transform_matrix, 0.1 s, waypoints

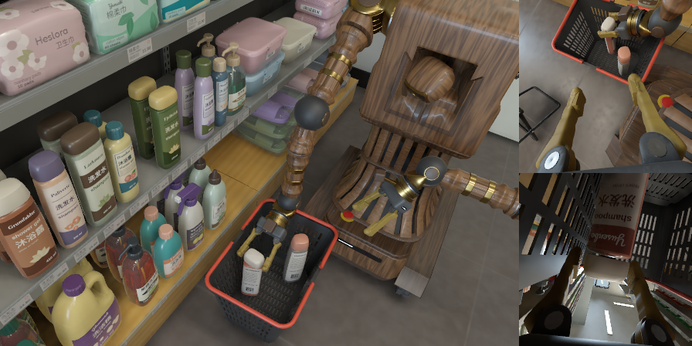R 525 -245 189, 89 -2 -46, 3 100 1, 72. L 362 -13 382, 42 -46 -79, -74 -67 -1, 71. Camera 1132 50 1182, -65 -33 -69, -52 85 9
right matrix: -0.455 0.028 0.890 0.525 0.023 1.000 -0.019 -0.245 -0.890 0.012 -0.455 0.189; gripper: 0.072
left matrix: 0.523 -0.743 0.417 0.362 -0.586 -0.669 -0.457 -0.013 0.619 -0.005 -0.785 0.382; gripper: 0.071

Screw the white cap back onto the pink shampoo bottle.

right matrix: -0.557 0.054 0.829 0.525 0.035 0.999 -0.042 -0.245 -0.830 0.006 -0.558 0.192
left matrix: 0.522 -0.750 0.406 0.362 -0.589 -0.662 -0.464 -0.012 0.617 0.003 -0.787 0.382
